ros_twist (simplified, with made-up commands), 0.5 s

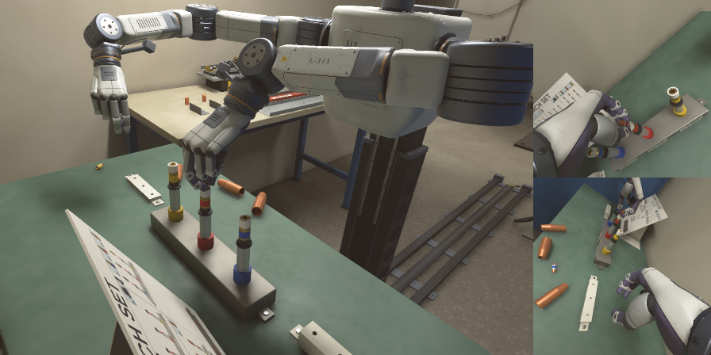R 584 -350 171, -1 0 -100, 34 94 0, 30, tips 15 24 124, 24 69 125, 6 69 125, -10 40 66, -21 39 59. L 576 10 183, 0 0 -100, -100 5 0, 4, tips 16 -37 124, 24 -56 125, 6 -56 125, -10 -41 64, -21 -39 58. Base. Camera 879 488 502, -60 -64 -48, -75 66 7

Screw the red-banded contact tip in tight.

right_twist: {linear: {x: 0.000, y: 0.000, z: 0.000}, angular: {x: 0.00, y: 0.00, z: 0.00}}
right_gripper: {position: 0.030}
right_thumb: {thumb_x: 0.000, thumb_y: 0.000, thumb_z: 0.000}
right_index: {index_x: 0.000, index_y: 0.000, index_z: 0.000}
right_middle: {middle_x: 0.000, middle_y: 0.000, middle_z: 0.000}
right_ring: {ring_x: 0.000, ring_y: 0.000, ring_z: 0.000}
right_little: {little_x: 0.000, little_y: 0.000, little_z: 0.000}
left_twist: {linear: {x: 0.002, y: 0.003, z: 0.000}, angular: {x: 0.00, y: -0.01, z: -1.50}}
left_gripper: {position: 0.000}
left_thumb: {thumb_x: -0.003, thumb_y: -0.002, thumb_z: -0.001}
left_index: {index_x: -0.002, index_y: 0.002, index_z: -0.001}
left_middle: {middle_x: 0.000, middle_y: 0.000, middle_z: 0.000}
left_ring: {ring_x: 0.000, ring_y: -0.001, ring_z: -0.008}
left_little: {little_x: 0.001, little_y: -0.003, little_z: -0.005}
cmd_vel: {linear: {x: 0.000, y: 0.000}, angular: {z: 0.000}}
